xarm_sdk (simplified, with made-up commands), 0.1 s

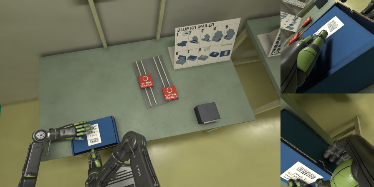R 371 22 882, 98 6 -18, -18 -1 -98, 46, tips 15 17 124, 21 77 125, 4 77 125, -13 77 122, -27 80 110. L 503 103 840, 0 -27 -96, 6 96 -27, 28, tips 56 -104 74, 25 -142 99, 3 -153 103, -18 -144 99, -40 -123 85. Base. Camera 275 -224 1945, 32 -9 -94, -28 -96 0
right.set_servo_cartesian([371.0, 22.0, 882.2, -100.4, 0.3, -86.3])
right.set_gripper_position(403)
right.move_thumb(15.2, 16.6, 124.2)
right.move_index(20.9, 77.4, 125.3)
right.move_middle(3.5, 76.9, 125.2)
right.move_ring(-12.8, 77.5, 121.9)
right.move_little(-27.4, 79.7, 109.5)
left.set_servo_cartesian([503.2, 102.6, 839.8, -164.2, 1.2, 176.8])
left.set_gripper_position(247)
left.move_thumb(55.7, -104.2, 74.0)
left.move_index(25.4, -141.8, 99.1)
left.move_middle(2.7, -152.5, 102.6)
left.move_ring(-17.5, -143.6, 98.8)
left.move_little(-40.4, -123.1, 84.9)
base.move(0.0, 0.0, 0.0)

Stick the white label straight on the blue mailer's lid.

right.set_servo_cartesian([381.4, 21.7, 883.1, -100.4, 0.3, -86.3])
right.set_gripper_position(404)
right.move_thumb(15.3, 16.5, 124.2)
right.move_index(21.0, 77.4, 125.4)
right.move_middle(3.6, 77.0, 125.2)
right.move_ring(-12.7, 77.5, 121.9)
right.move_little(-27.3, 79.9, 109.5)
left.set_servo_cartesian([501.7, 105.2, 830.2, -167.2, 0.5, 177.0])
left.set_gripper_position(119)
left.move_thumb(55.7, -104.7, 74.2)
left.move_index(25.7, -137.6, 103.0)
left.move_middle(1.8, -139.7, 114.6)
left.move_ring(-16.7, -143.5, 98.9)
left.move_little(-40.6, -124.0, 84.3)
base.move(-0.3, 0.0, 0.0)
